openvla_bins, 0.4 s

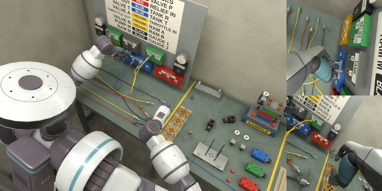R 121 122 1306, 23 25 94, 52 -85 10, 19, tips 24 31 133, 25 85 135, 9 54 92. L -107 -274 1496, 82 -2 57, 54 -31 -78, 0, tips 21 -44 153, 24 -73 155, 9 -55 79. Base. Camera 2067, 2 -59 -80

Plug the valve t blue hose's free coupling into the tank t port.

128 128 128 128 128 128 41 128 128 128 128 128 128 128 128 128 134 121 136 128 128 128 0 128 128 128 128 128 128 128 128 128 128 128 128
